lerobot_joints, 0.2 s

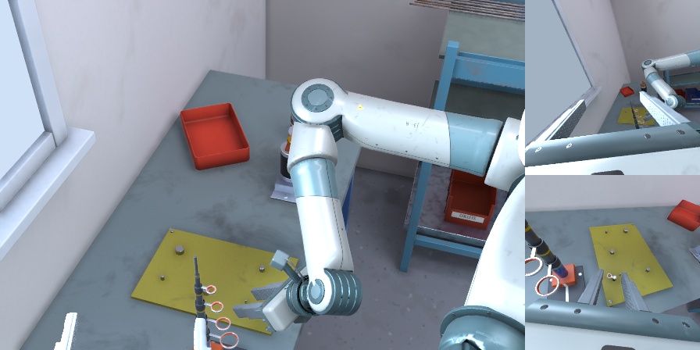R joints 92 -5 -113 123 -131 104 139, 503 69 61, 70 -10 -70, -13 -99 0, 42. L joints 21 61 49 118 -58 86 -18, 412 428 481, 60 -78 -17, -80 -58 -17, 128. Torso joints 613. Base. Camera 69 715 1097, 39 -63 -67, -85 -53 0
{"right_j1.pos": 91.8, "right_j2.pos": -5.3, "right_j3.pos": -113.2, "right_j4.pos": 122.7, "right_j5.pos": -131.4, "right_j6.pos": 104.1, "right_j7.pos": 139.2, "right_grip.pos": 33, "left_j1.pos": 21.0, "left_j2.pos": 61.2, "left_j3.pos": 48.8, "left_j4.pos": 118.2, "left_j5.pos": -57.6, "left_j6.pos": 86.5, "left_j7.pos": -18.2, "left_grip.pos": 100, "t1.pos": 612.8, "forward.pos": 0.0, "left.pos": 0.0, "turn_left.pos": 0.0}

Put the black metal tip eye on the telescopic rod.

{"right_j1.pos": 93.0, "right_j2.pos": -5.9, "right_j3.pos": -115.8, "right_j4.pos": 121.6, "right_j5.pos": -131.5, "right_j6.pos": 101.1, "right_j7.pos": 140.4, "right_grip.pos": 33, "left_j1.pos": 21.3, "left_j2.pos": 61.8, "left_j3.pos": 48.5, "left_j4.pos": 117.9, "left_j5.pos": -57.4, "left_j6.pos": 86.2, "left_j7.pos": -18.1, "left_grip.pos": 100, "t1.pos": 608.7, "forward.pos": 0.0, "left.pos": -0.1, "turn_left.pos": 0.0}
